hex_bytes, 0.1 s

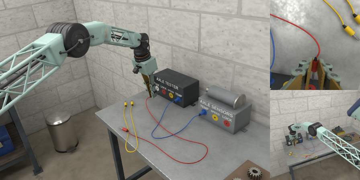R 22 712 1258, 14 99 10, -61 1 80, 14. Base. Camera 786, -5 47 88, 99 11 0

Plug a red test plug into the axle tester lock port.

7EC80080E8037FE813FFF800800800
